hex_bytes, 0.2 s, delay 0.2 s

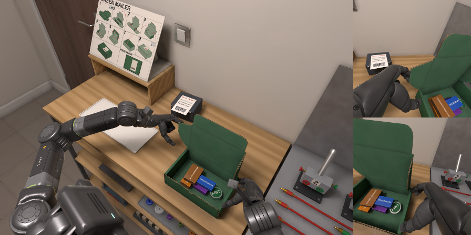R 191 766 373, -40 87 31, 66 4 75, 85, tips 15 -4 124, 24 96 125, 6 97 125, -10 40 66, -21 39 60. L 6 743 597, 57 71 -42, -60 0 -80, 52, tips 15 -13 124, 24 -80 125, 6 -80 125, -10 -40 66, -21 -39 59. Base. Camera 1686, 0 73 69, 100 0 0

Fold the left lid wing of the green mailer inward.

7BB80088B8008008001CA8008008008008008008008008008008008008008008007FE7F380180080080074E800800800800800800800800800800800800800800800800800800
